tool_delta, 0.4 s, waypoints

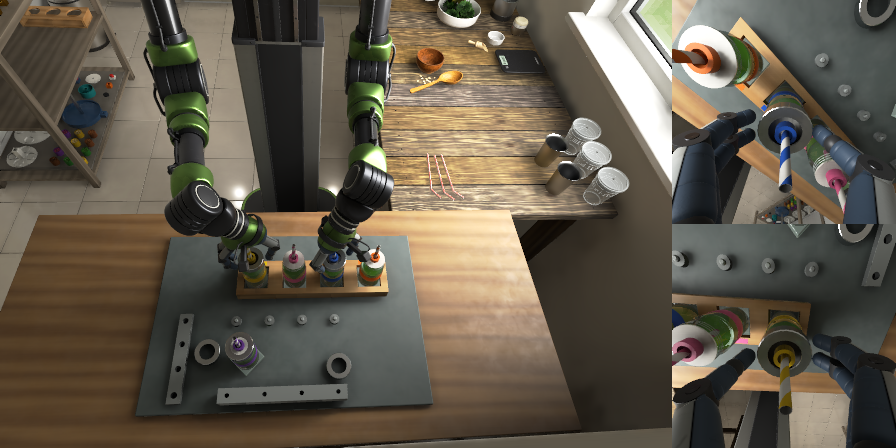R -145 802 375, -1 100 -1, -98 -1 -20, 63, tips 0 -41 145, 12 39 146, -12 39 146. L 45 802 381, 0 100 1, -73 1 -68, 62, tips 0 40 145, 12 -39 146, -12 -39 146. Base. Camera 1808, 5 86 51, 100 -6 0

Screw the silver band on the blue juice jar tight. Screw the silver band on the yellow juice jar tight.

R500499500501500452488t500507500i500494500m500494500 L501502499498500452488t500493500i500506500m500506500 B500500500
